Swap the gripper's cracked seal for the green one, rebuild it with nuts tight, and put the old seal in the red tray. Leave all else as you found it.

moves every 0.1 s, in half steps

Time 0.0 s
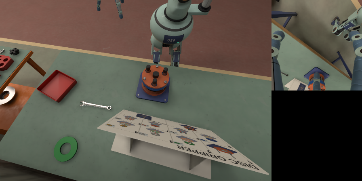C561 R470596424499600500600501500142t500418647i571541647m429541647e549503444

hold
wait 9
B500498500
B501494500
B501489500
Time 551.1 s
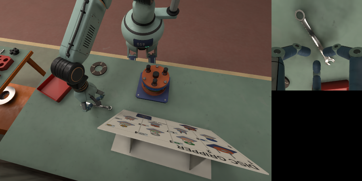C561 R445644309500600499405500469029t500477632i519511632m481511633e481547381

R502536501
R500540500
R500534500
R500528500
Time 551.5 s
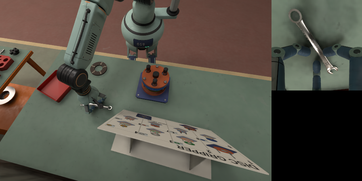C561 R445653309500600500405500469029t500477632i519511632m481511633e480550379

R500520500
R500510500
R500506500500502500500
hold
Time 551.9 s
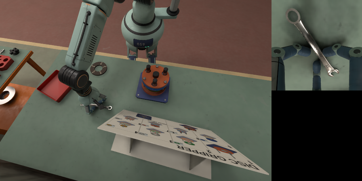C561 R445654309500600499405500470029t500478632i519511632m481511632e480552379

hold
R500504500i501500501
Rt500505501i497498501m504498501
Rt500505500
Ri496498500m504498500
Rt500504500i496497500m504497500
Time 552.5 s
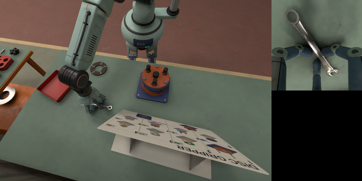C561 R445654309500600499405500470021t500482632i517510632m484509632e480552379

Ri496498500m504498500
Rt500503500i501500500m504498500
Rt500504500m504498500
Rt500504500i501500500m505498500
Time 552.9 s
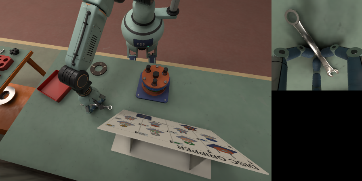C561 R445654309500600499405500470016t500485632i516509632m487507632e480551379

R500504500t500504500m504498500
Rt500504500m504498500
Rt500504500m505498500
Rt500504500
